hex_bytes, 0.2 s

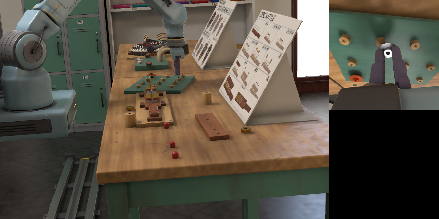R 26 354 1962, 0 100 0, 6 0 -100, 12. Base. Camera 405, -1 25 97, 100 6 0

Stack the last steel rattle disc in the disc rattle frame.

7479FB762800800800FFF800800800
